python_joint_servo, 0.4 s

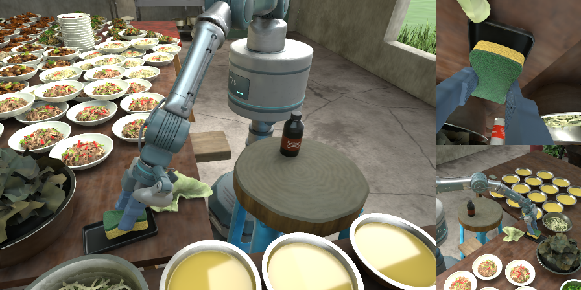R joints -35 80 46 -33 34 67, 756 412 810, 49 -3 -87, 13 99 4, 46. Torso joints 265. Camera 801 882 1325, -44 -70 -57, -85 52 1
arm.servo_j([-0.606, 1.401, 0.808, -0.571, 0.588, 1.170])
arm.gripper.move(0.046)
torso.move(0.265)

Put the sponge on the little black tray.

arm.servo_j([-0.606, 1.403, 0.805, -0.570, 0.589, 1.170])
